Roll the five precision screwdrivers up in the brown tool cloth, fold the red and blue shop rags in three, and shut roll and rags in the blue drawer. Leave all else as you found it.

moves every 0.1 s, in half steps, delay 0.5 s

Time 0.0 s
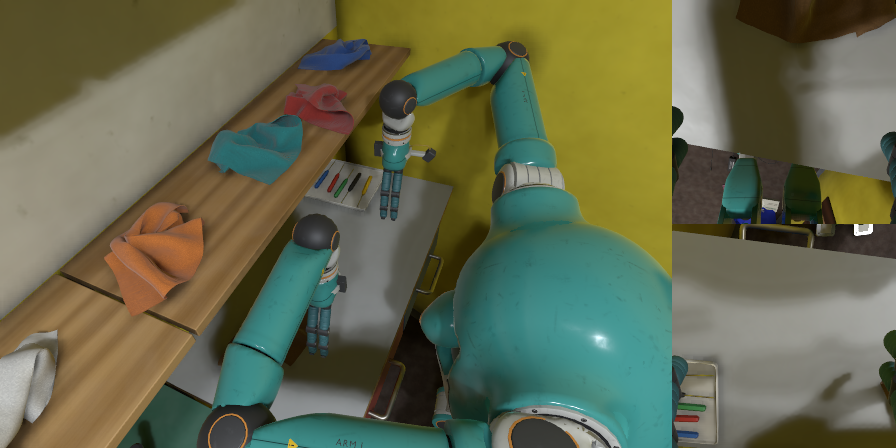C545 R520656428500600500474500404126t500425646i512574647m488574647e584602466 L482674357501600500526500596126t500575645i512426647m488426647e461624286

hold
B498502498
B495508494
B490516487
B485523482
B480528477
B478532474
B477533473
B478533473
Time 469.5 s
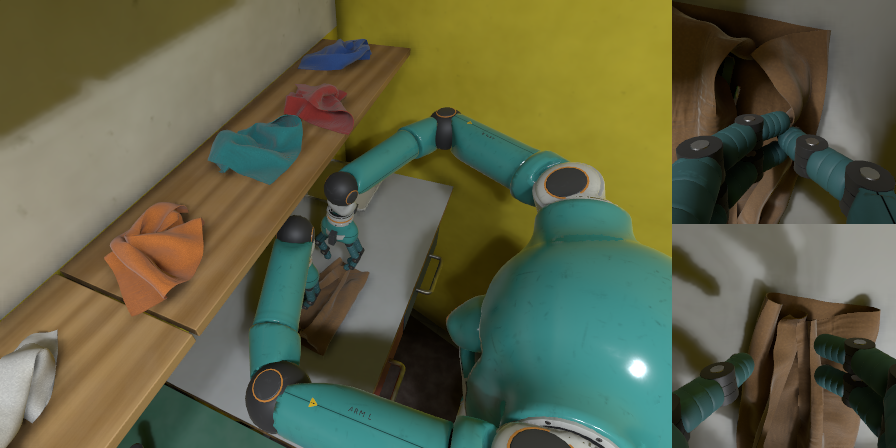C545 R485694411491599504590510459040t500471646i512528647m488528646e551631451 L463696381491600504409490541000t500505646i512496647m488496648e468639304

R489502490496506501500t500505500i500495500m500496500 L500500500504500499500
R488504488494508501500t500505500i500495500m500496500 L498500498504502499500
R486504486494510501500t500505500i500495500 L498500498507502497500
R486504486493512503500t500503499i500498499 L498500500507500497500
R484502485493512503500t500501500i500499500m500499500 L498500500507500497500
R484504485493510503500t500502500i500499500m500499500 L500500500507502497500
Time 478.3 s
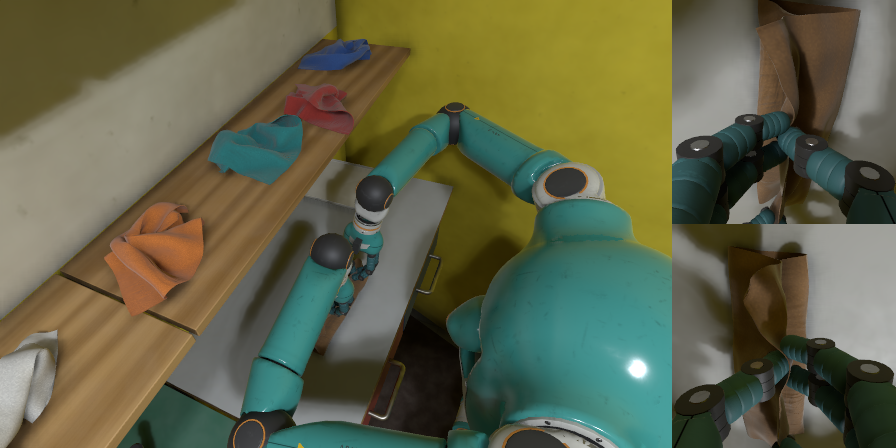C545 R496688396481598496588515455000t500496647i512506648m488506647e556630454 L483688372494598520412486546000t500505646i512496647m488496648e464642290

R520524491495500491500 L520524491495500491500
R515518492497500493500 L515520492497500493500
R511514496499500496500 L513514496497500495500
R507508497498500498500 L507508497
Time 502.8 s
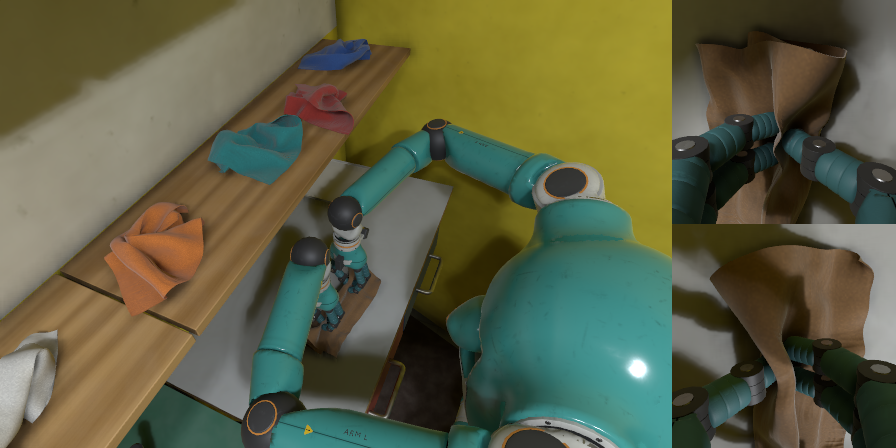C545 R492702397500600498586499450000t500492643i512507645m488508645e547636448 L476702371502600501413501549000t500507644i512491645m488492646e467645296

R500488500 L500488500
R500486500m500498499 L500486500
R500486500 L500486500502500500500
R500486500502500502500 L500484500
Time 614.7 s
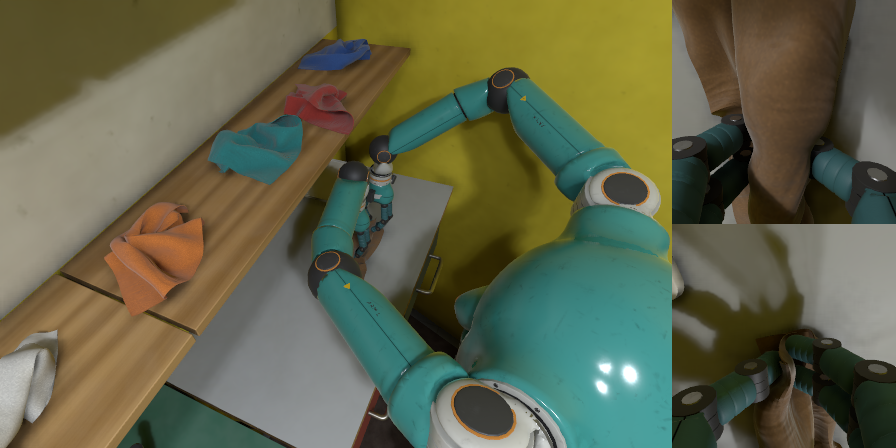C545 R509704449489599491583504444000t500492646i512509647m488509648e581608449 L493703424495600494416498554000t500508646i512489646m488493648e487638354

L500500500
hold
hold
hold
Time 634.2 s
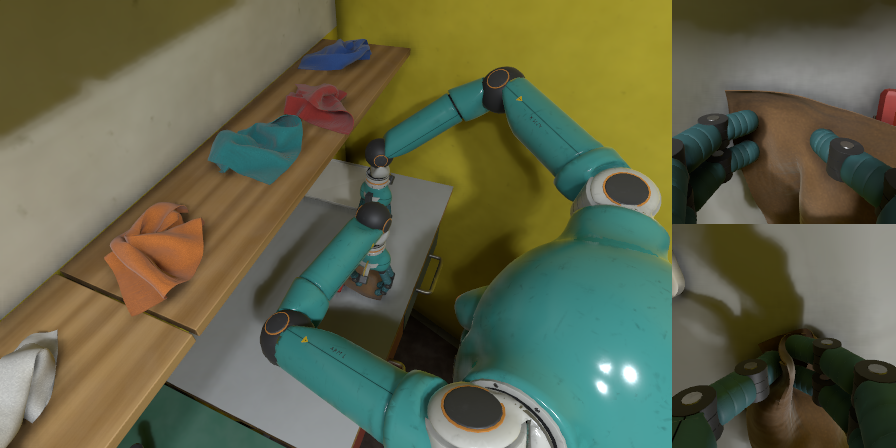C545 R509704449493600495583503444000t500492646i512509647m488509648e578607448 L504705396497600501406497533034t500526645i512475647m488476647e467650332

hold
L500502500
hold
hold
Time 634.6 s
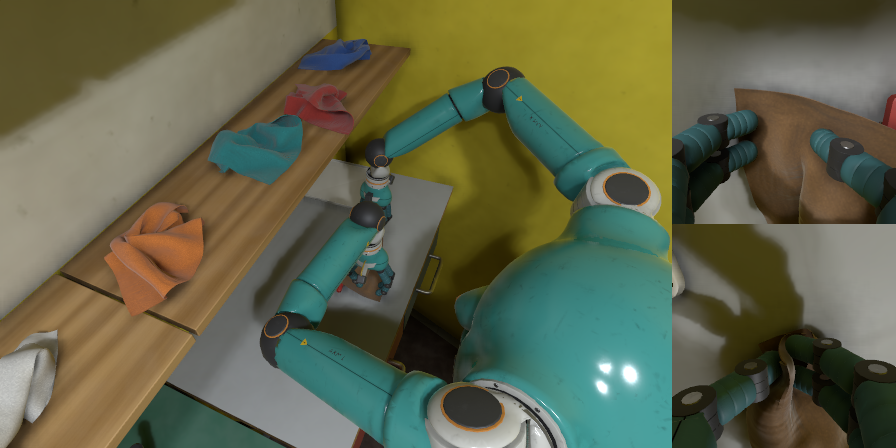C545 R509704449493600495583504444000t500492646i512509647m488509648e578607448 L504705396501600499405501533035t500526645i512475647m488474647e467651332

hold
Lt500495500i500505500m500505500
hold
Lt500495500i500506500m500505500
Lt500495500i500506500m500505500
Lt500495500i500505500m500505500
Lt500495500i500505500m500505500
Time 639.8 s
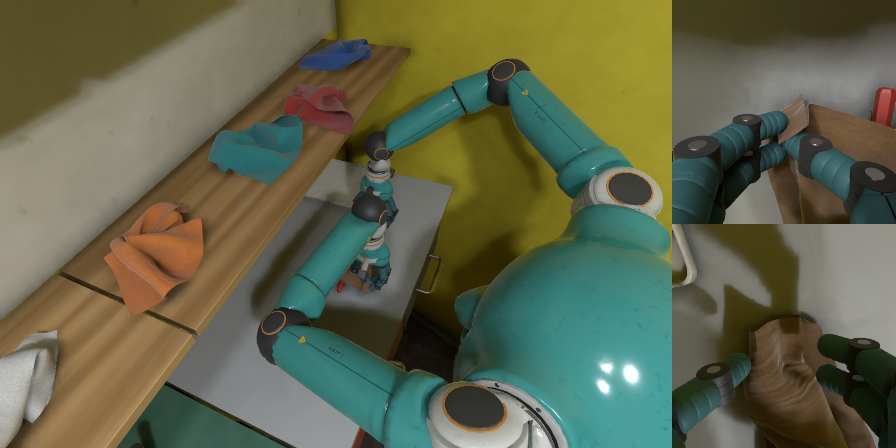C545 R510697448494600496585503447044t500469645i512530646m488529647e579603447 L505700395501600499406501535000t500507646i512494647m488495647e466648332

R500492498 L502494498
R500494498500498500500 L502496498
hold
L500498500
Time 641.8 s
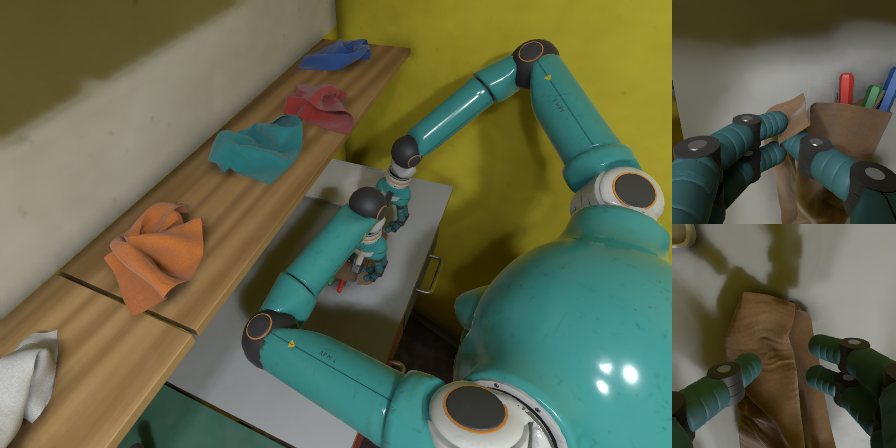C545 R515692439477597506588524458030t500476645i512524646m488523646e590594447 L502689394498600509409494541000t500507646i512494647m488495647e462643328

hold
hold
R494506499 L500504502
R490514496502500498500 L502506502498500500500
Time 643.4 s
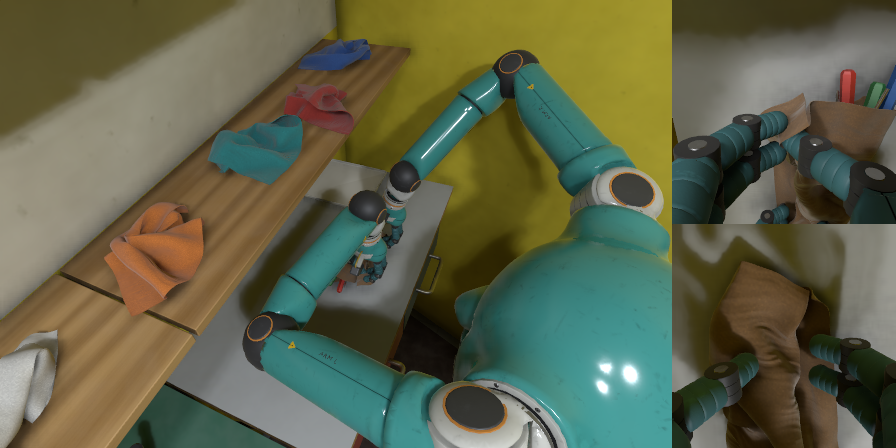C545 R510702434473596512587530460033t500474645i512525646m488524646e582598447 L502692395498599510409494542000t500507646i512494648m488495647e462644328

Rt500507498i500495499m500495499
Rt500507498i500494499m500494499
R500502500t500504499
Rt500495502i500504501m500504501
hold
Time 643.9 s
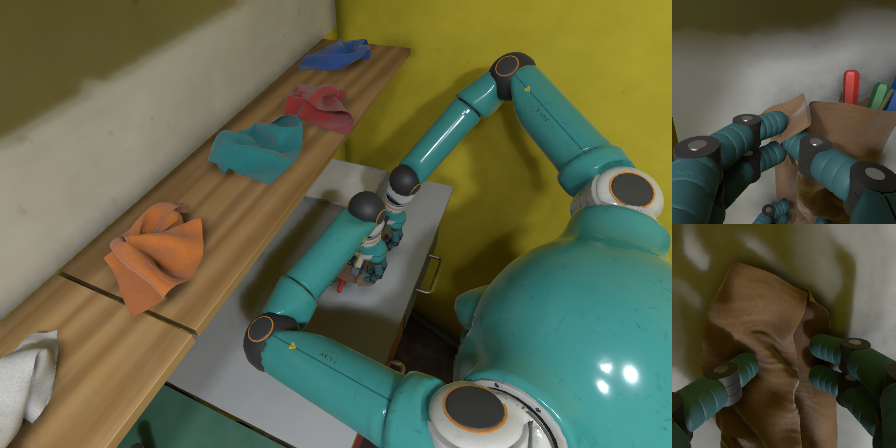C545 R510703434473595512587530460033t500474645i512525646m488524646e580599447 L502692395499600510409495542000t500507646i512494647m488495647e462644328

hold
hold
Rt500499500
hold
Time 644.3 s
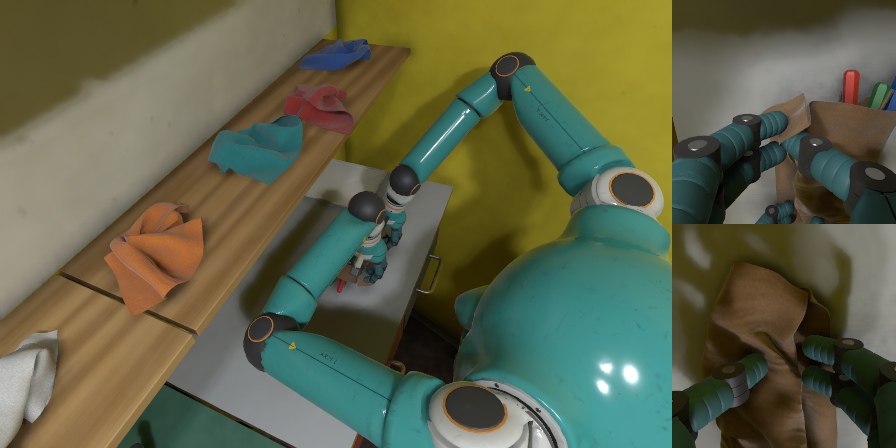C545 R510703434473595512587530460021t500481643i512520645m488519646e580599447 L502692395499600510409495542000t500507646i512494648m488495647e462644328

R502500500503500507500
R504498501506500513500
R504498501508500515500
R502498498506500513500
hold
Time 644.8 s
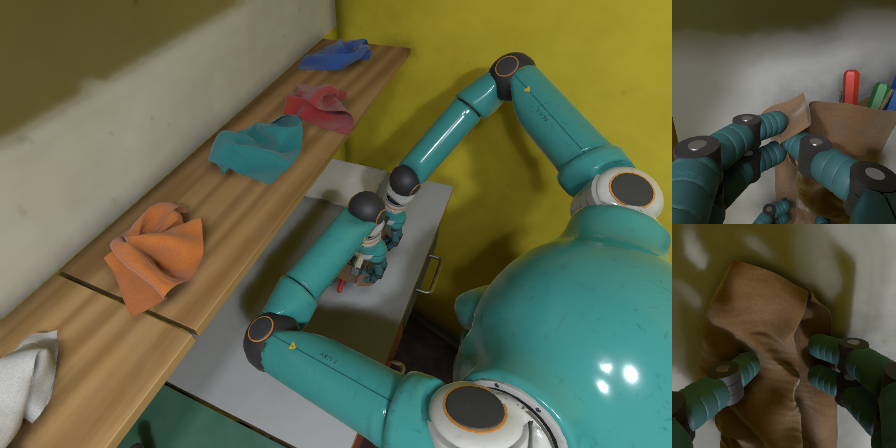C545 R510704434473595512587530460032t500475646i512524646m488524647e580599447 L502692395499600510409495542000t500507646i512494647m488495647e462644328

hold
hold
hold
R500502500
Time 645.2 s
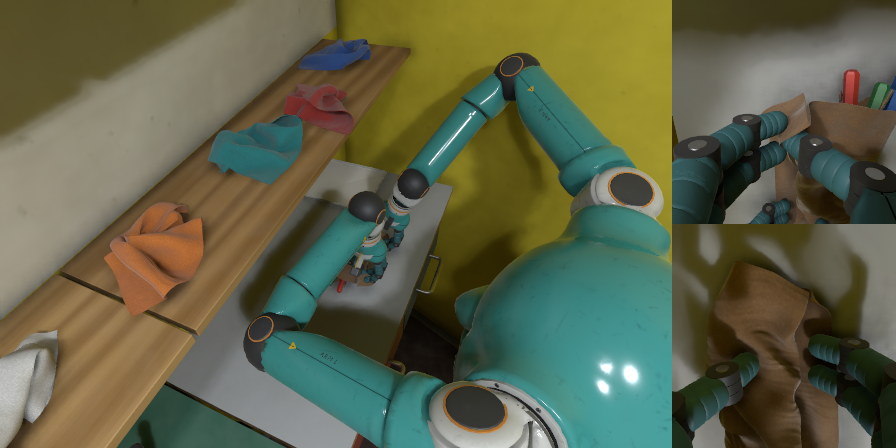C545 R511703434465592516584539461032t500475646i512524646m488524647e583600448 L502692395499600510409495542000t500507646i512494647m488495647e462644328

hold
R500502500
hold
hold
R500502500
R500504500m500501500
Ri500501501
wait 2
R509502497m500502500 L504506499
R515502492i500503501 L507512495
R520502491 L509514495
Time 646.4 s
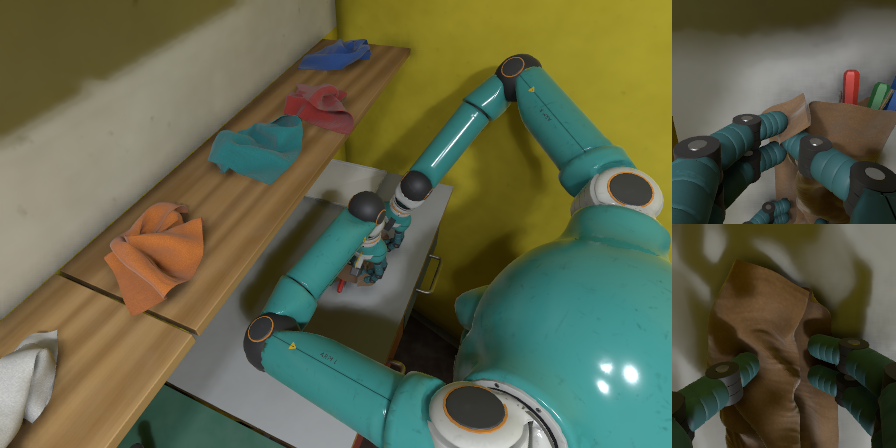C545 R511703434463591517583540462032t500475646i512523646m488523646e584601448 L502692395499600510409495542000t500507646i512494648m488495647e462644328

R520502489i500504501m500503501 L509512495
R520502489 L511512496
R520502491i500505501 L511514494
R520502491 L509514493
R520502489i500505501 L509514495
R520502489 L509514495
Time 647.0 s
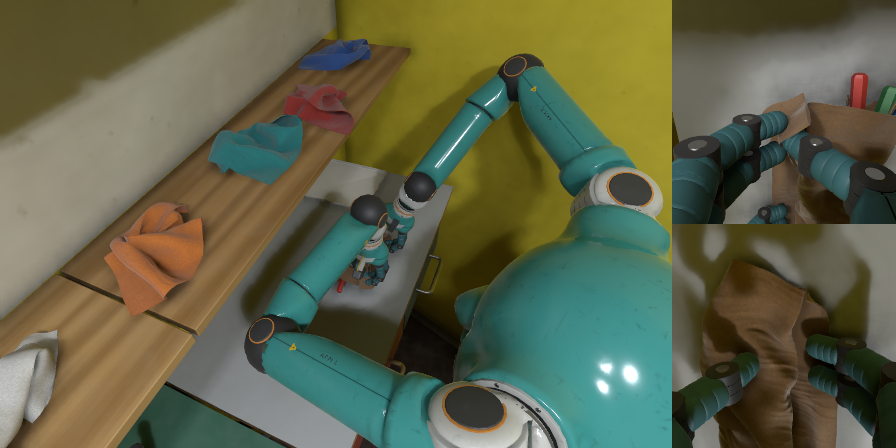C545 R513703433463591517583541462031t500475646i512522646m488524646e586601449 L503694395499600510409495541000t500507646i512494647m488495647e463646328

R520504491i500505501 L509514495
R520504491 L509512495
R520502491i500506501 L509512495
R513502494m500503501 L507508497
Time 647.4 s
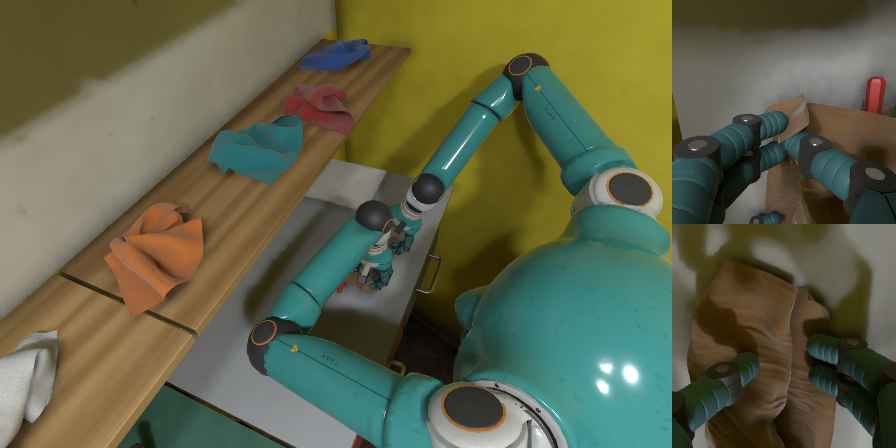C545 R517703431463591517583541462032t500475646i512523646m488524646e589602450 L505697393499600510409495542000t500507646i512494648m488495647e463648327

hold
R502504500i500505502
hold
hold
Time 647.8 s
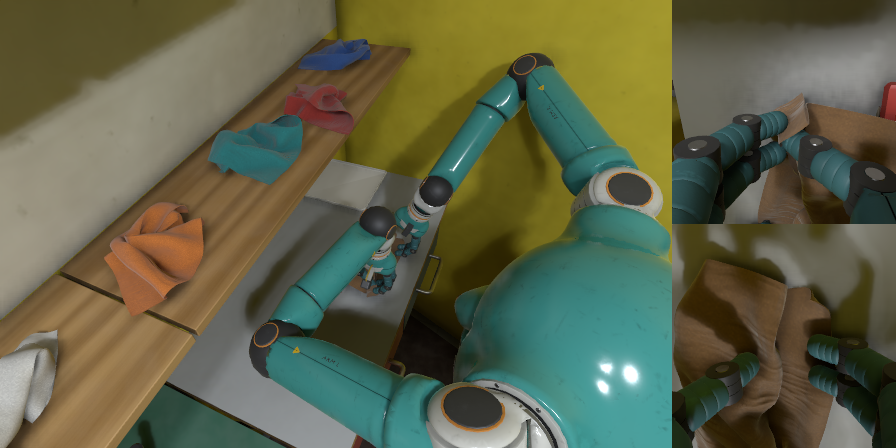C545 R521703429463591517583541462032t500475646i512523646m488524646e591602450 L507700392499600510409495542000t500507646i512494648m488495647e464649327

R498504502t500496500i500510501m500507501
R495502503498500498500t500487500i500520500m500517500
R493502505499500496500t500482500i500529499m500526499
R495504503499500496500i500529499m500526499
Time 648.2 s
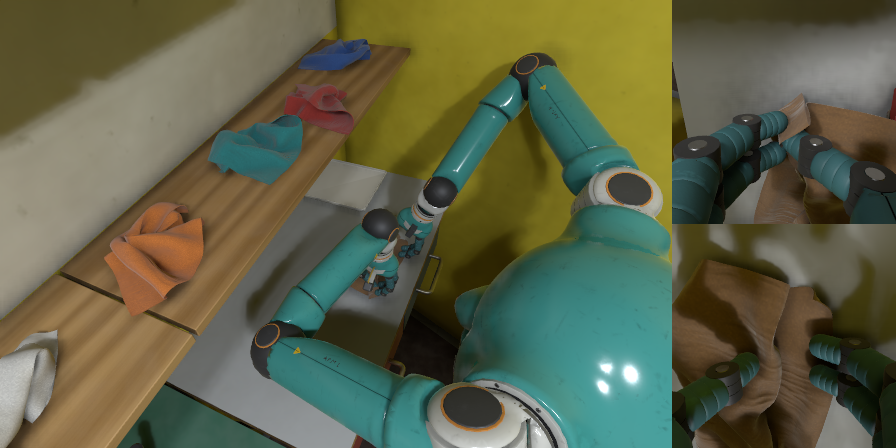C545 R523703428463591517583541462033t500475646i512525646m488525647e592602450 L508701392499600510409495542000t500507646i512494647m488495647e464650327

R497508504497500495500i500526499m500523499
R497510504497502495500i500522499m500518499e485494496
R497512504499502496500m500515499
R497512504499500496500m500512500
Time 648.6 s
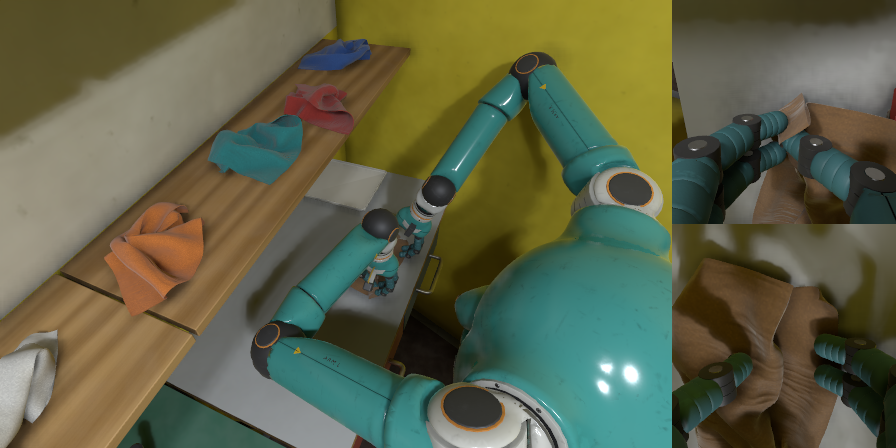C545 R522702428464592516583540462047t500467646i512531646m488531647e592602450 L508701392499600510409495542000t500507646i512494647m488495647e464650327

R499512504499500496500i500514500m500509500
R499512504499500496500i500512500m500507501
R499512504499500496500i500510501m500505501
R497510504498500498500i500508501m500503501
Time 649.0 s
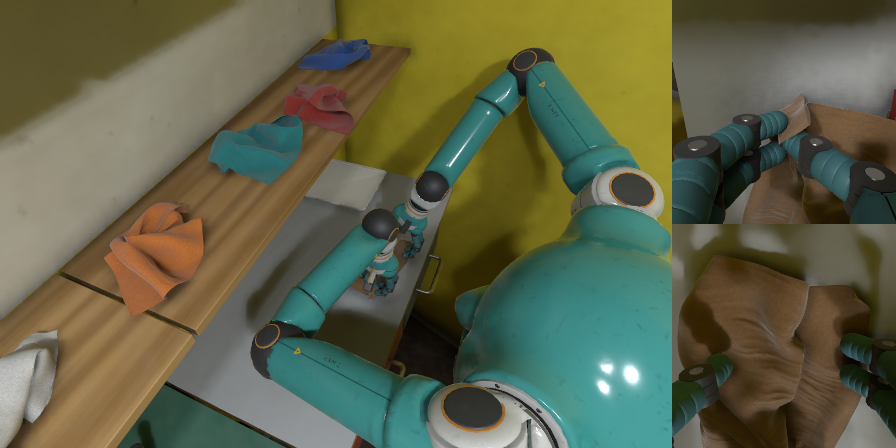C545 R520701429467593515585536461073t500456646i512546645m488547645e590599449 L508701392499600510409495542000t500507646i512494648m488495647e464650327

R497510506498500498500t500503500i500500501m500499501
R495510505499500496500t500506500i500494501m500493501
R495512505497500491500t500509499i500490500m500490500
R493514507494500485500t500508499i500490500m500491500
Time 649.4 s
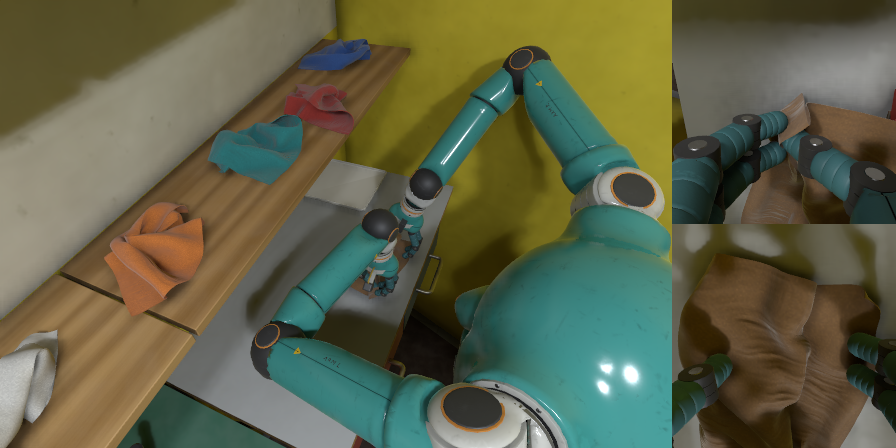C545 R519701429471595513586532460077t500456646i512550646m488551646e587597448 L508701392499600510409495542000t500507646i512494648m488495647e464650327

R493514507493500481500t500506499i500492500m500492500
R491512505491500480500t500504500i500494500m500494500
R493512505491500480500
R493512503491500482500
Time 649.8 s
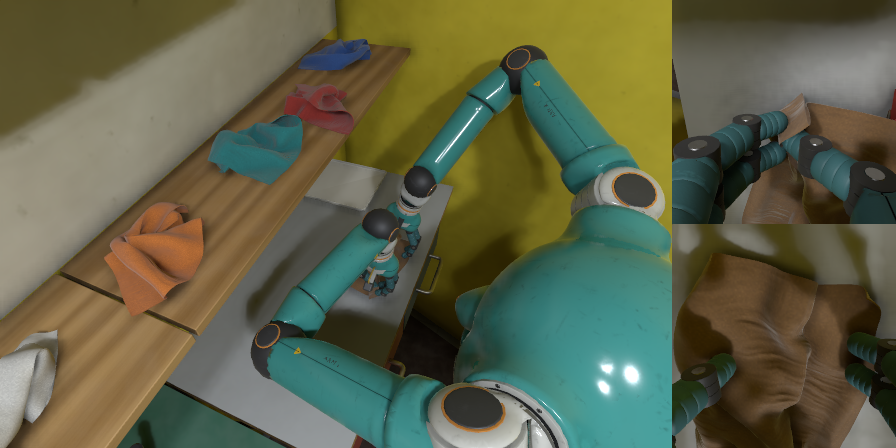C545 R519702429475596511588527460071t500460646i512548646m488548647e585597447 L508701392499600510409495542000t500507646i512494648m488495647e464650327

R496508501494500489500i500498500m500498500
Ri500498501
hold
Ri500499501
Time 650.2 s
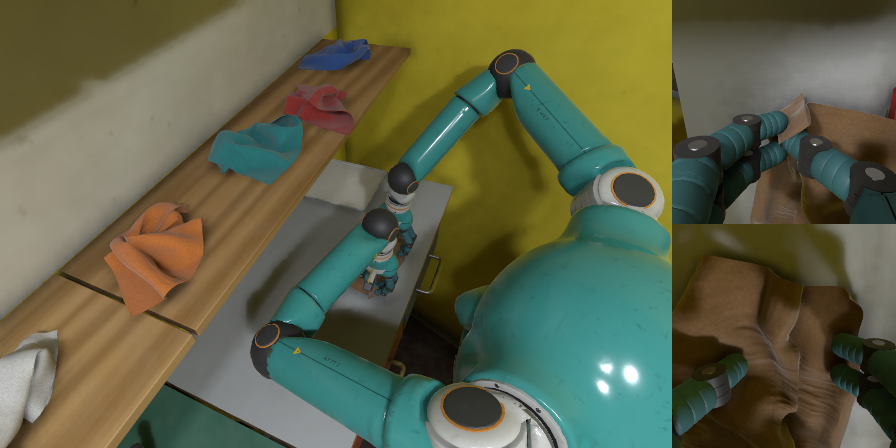C545 R518704430490599504590511458054t500467645i512538646m488539646e579597446 L508701392499600510409495542000t500507646i512494648m488495647e464650327

R498504500500500500500t500499501m500500501
R500506500500500498500t500492502i500506501m500507501
Rt500480502i500518502m500518502
R502506500498500498500t500471500i500524500m500525500
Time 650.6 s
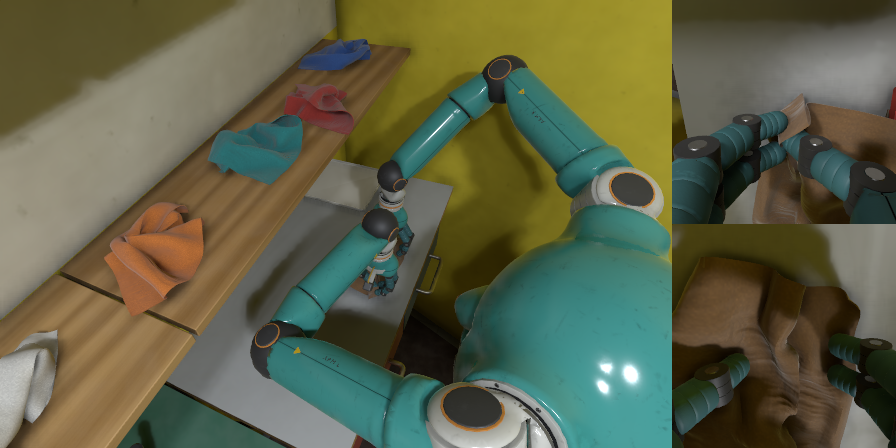C545 R518705430497600501591503458052t500468645i512537646m488537646e576600445 L508701392499600510409495542000t500507646i512494648m488495647e464650327

R504508499i500525499m500524499
R500508500498500498500t500483498i500520497m500518497
R498506502t500487498i500514498m500516497
R493506503t500488497i500502500m500515497
R493504503t500493498i500497501m500501500
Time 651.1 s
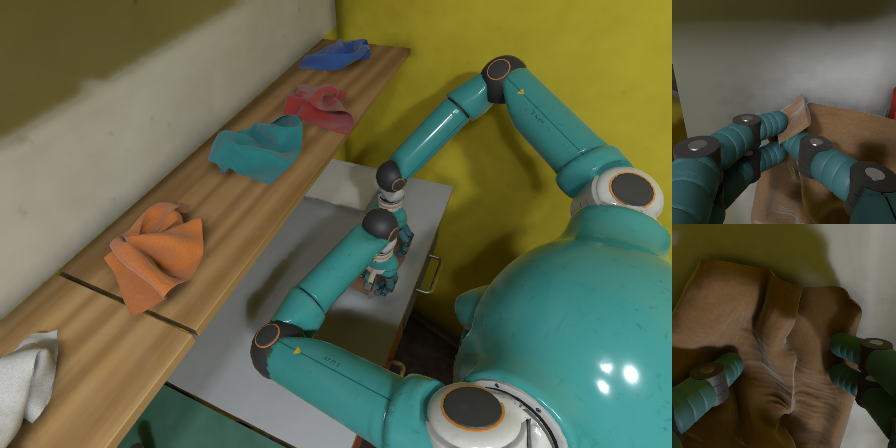C545 R517705430498600501591502458065t500460647i512541647m488542647e575600445 L508701392499600510409495542000t500507646i512494648m488495647e464650327

R493502503t500497498i500495501m500495501
R493500505
R491500505i500497501m500496501
R491502503t500500501i500497501
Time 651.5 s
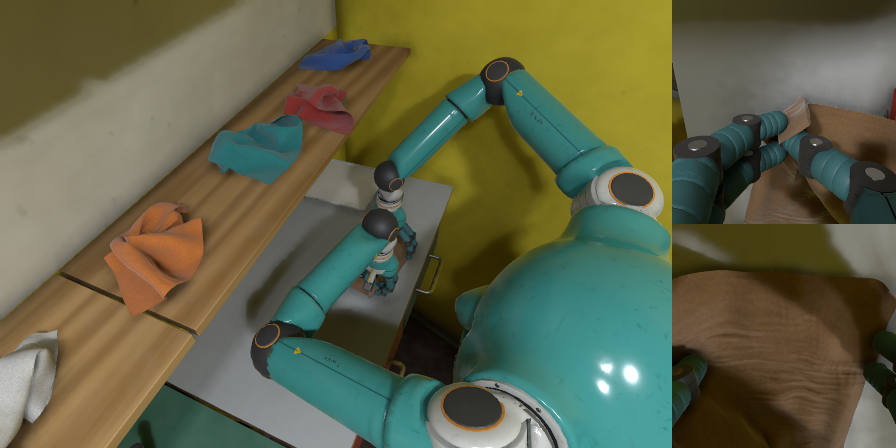C545 R518705430500600499591500458114t500436646i512568646m488566646e575601445 L508701392499600510409495542000t500507646i512494648m488495647e464650327

R494502501t500501501
R493502503t500502501
R493502503t500503501i500497500
R493502503
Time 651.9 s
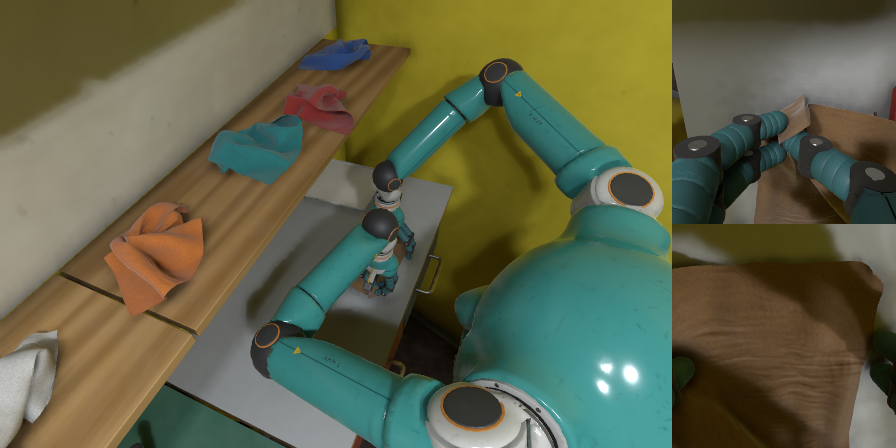C545 R516706431500600500591500458118t500431644i512566646m488566646e574601445 L508701392499600510409495542000t500507646i512494647m488495647e464650327

R493502503t500502501
R495502503t500505502i500496501m500496501
R495502503t500509502i500494501m500493501e494496497
R495504503500500500500t500507501i500495501
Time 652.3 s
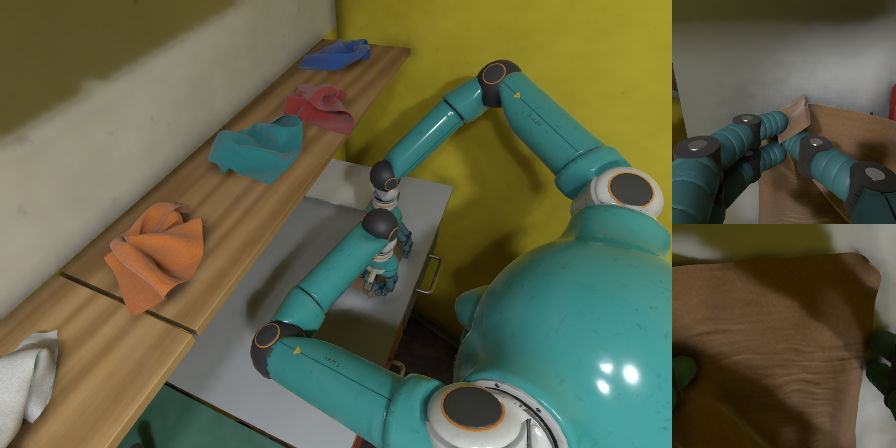C545 R515706432500600500591500458116t500432644i512565647m488564647e573602445 L508701392499600510409495542000t500507646i512494647m488495647e464650327

R495504503t500503500i500498500m500497500
R495504503500500500500m500499500
hold
hold
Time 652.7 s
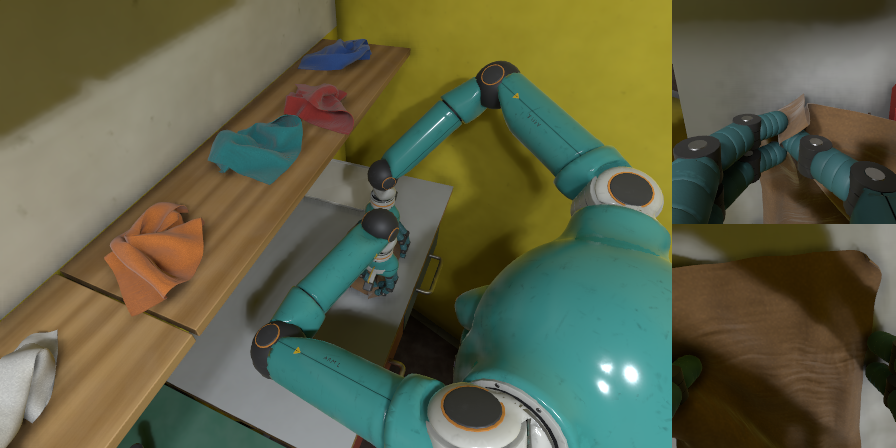C545 R514705432500600500591500458110t500436646i512562647m488563647e573602445 L508701392499600510409495542000t500507646i512494647m488495647e464650327

Rt500498499
hold
Rt500500499i500498500m500498500
R500496502t500508501i500492501m500492501
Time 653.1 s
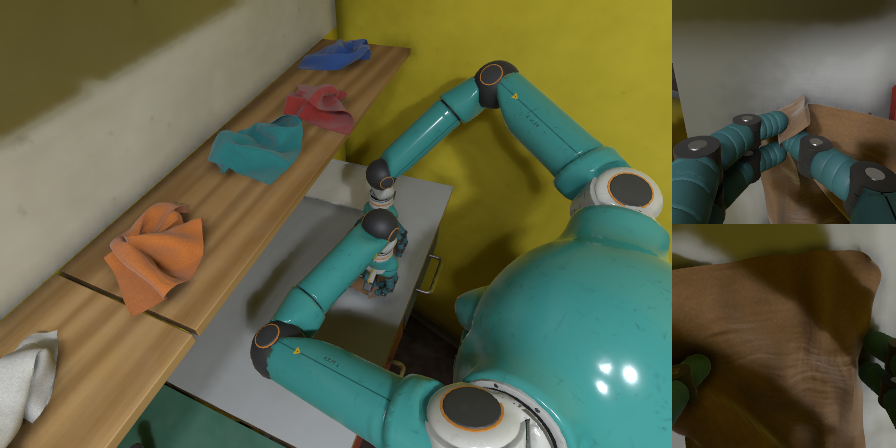C545 R512705433499600500591501458102t500441647i512560647m488559647e572602444 L508701392499600510409495542000t500507646i512494647m488495647e464650327

R500488502t500517501i500485501m500485501
R500482500t500523500i500481501m500481500
R500482500t500519499i500484500m500484500
R502488500t500515498i500486499m500487499
R504496501t500513497i500487498m500487498
R506500501t500521494i500479495m500478495
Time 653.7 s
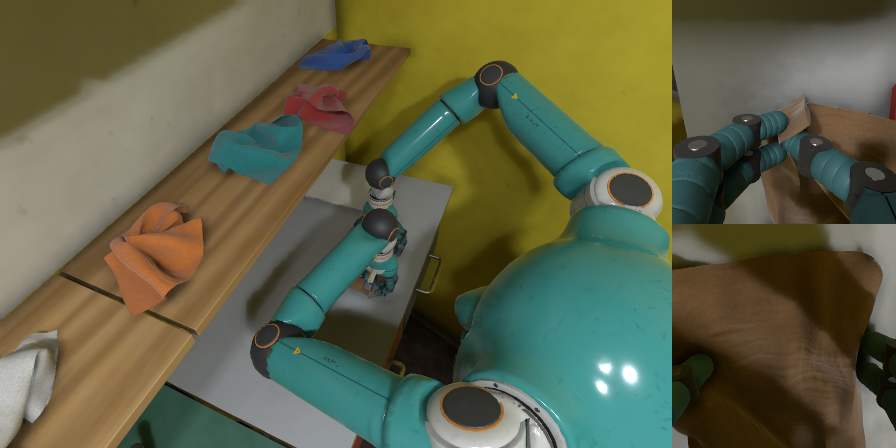C545 R512705433499600500591500458093t500445646i512556647m488555648e572602444 L508701392499600510409495542000t500507646i512494647m488495647e464650327

R506500503t500519494i500480495m500479495
R506500503t500516495i500483496m500483496
R506500501t500488505i500507503m500507503
Rm500512504
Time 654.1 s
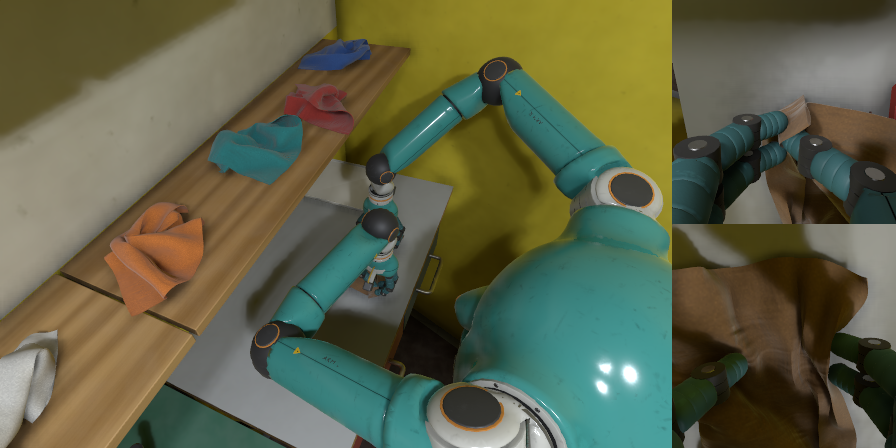C545 R513702433499600500591501458050t500468645i512536647m488536647e573600444 L508701392499600510409495542000t500507646i512494647m488495647e464650327

hold
Rt500494501
hold
hold
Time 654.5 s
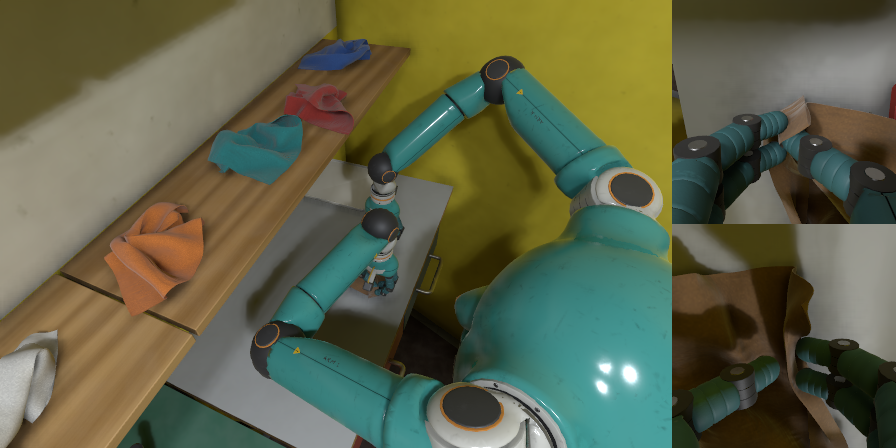C545 R514702433499600500591501458008t500489639i512515642m488514642e574600445 L508701392499600510409495542000t500507646i512494647m488495647e464650327

hold
hold
Rt500501500i500499500m500499500
R502502500t500505500i500495500m500495500
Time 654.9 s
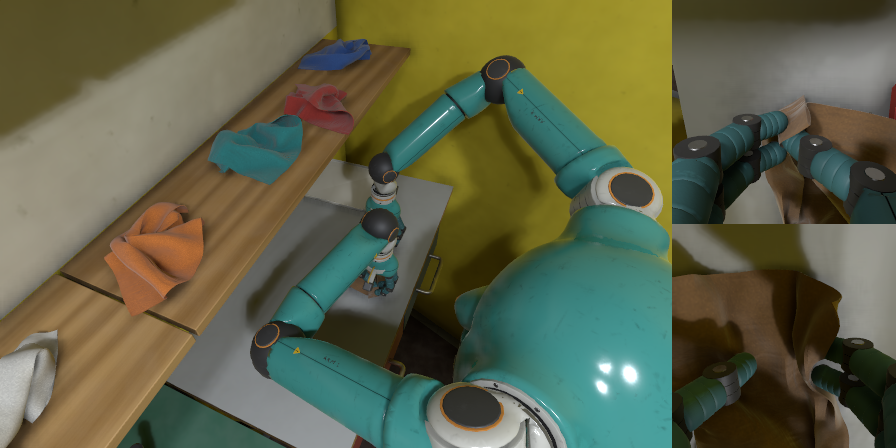C545 R514701433499600500591501458038t500472646i512527646m488526646e575600445 L508701392499600510409495542000t500507646i512494647m488495647e464650327

R502504500
R502504500t500505500i500495500m500495500
R502504500t500505500i500495500m500495500
R502504500t500505500i500495500m500495500
R504504501t500505500i500495500m500495500
Rt500505500i500495500m500495500
Rt500505500i500495500m500495500
R502500500t500505500i500495500m500495500
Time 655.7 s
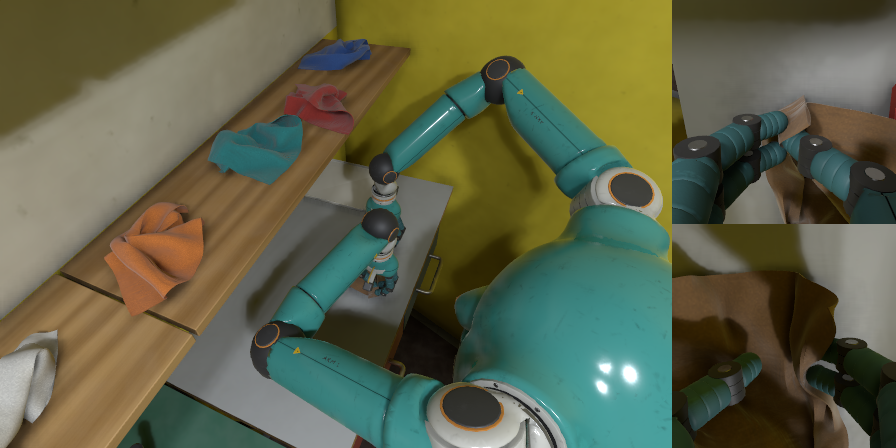C545 R514702433499600500591501458028t500477645i512522646m488522646e575600445 L508701392499600510409495542000t500507646i512494647m488495647e464650327

Rt500505500i500495500m500495500
R502500500t500505500i500495500m500495500
R502500500t500505500i500495500m500495500
R502500500t500505500i500495500m500495500
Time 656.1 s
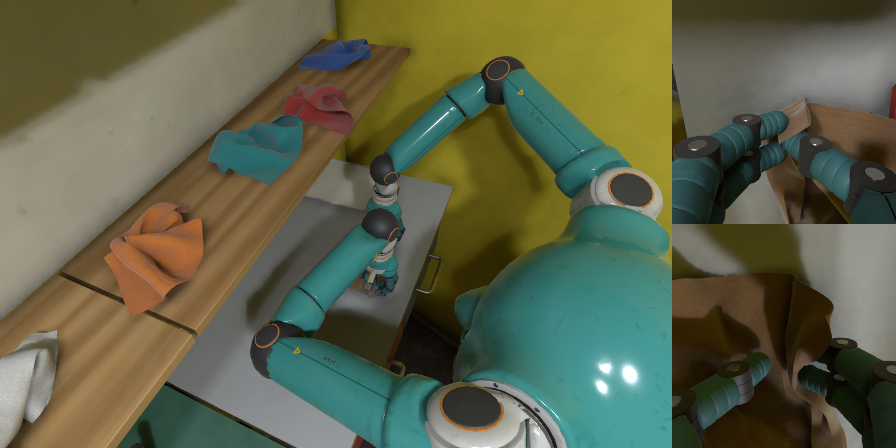C545 R515703433499600500591501458016t500483645i512517646m488516647e575600445 L508701392499600510409495542000t500507646i512494647m488495647e464650327

Rt500505500i500495500m500495500
Rt500505500i500495500m500495500
Rt500506500i500495500m500494500
Rt500504499i500494499m500493499
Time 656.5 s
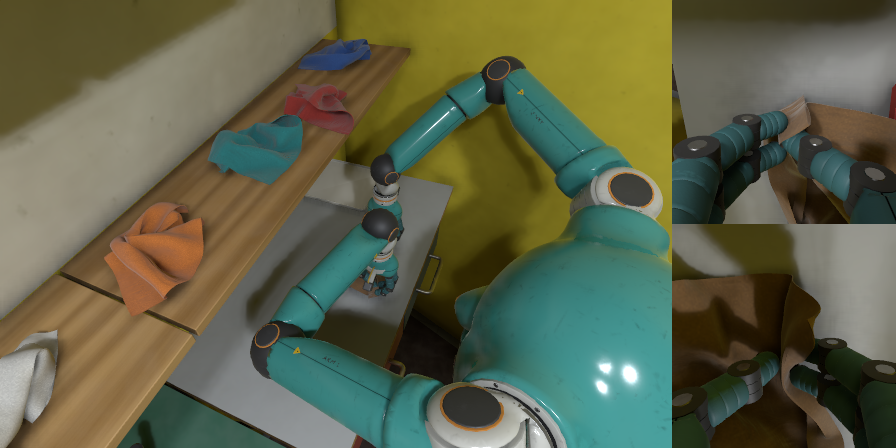C545 R515703433499600500591501458005t500489645i512511647m488510647e575600445 L508701392499600510409495542000t500507646i512494647m488495647e464650327

Rt500506497i500495498m500494498
Rt500511495i500491496m500491496
hold
hold
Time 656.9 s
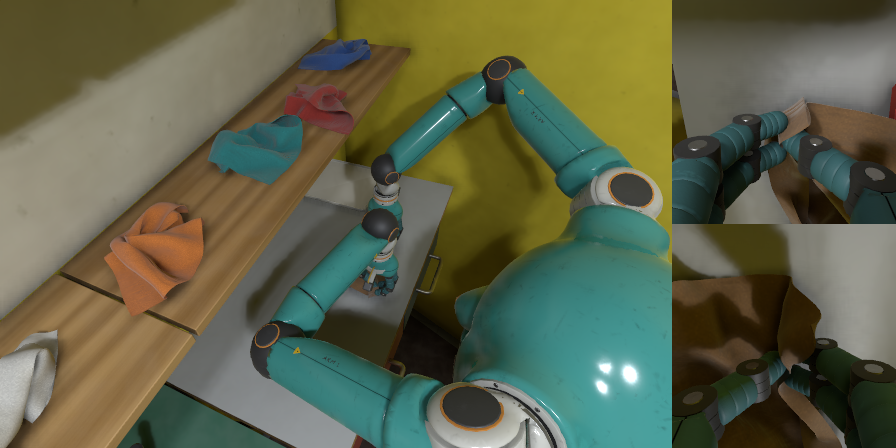C545 R516703434499600500591501458000t500493646i512506647m488507647e576600445 L508701392499600510409495542000t500507646i512494647m488495647e464650327

hold
R502492500503500507500 L496490501503500507500
R504480501504500515500 L491478505506500513500
R506466503507500521500 L487466506509500520500
R506460503508500526500 L483462507510500524500
R506458503507498530500 L480460509512500526500
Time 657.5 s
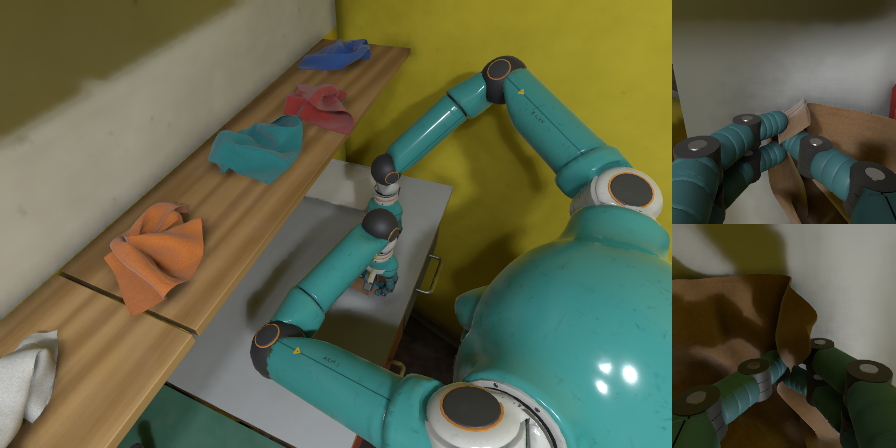C545 R515703434499600500591501458000t500493647i512505648m488505648e576600445 L508701392499600510409495542000t500507646i512494647m488495647e464650327

R504458503507498530500e556474503 L478462511512500526500
R491462507510500528500 L476466512512500526500e498454512
R476468512512500528500 L471470514512500526500e496444512
R467470515514500529500 L467470515514500527500e498450510
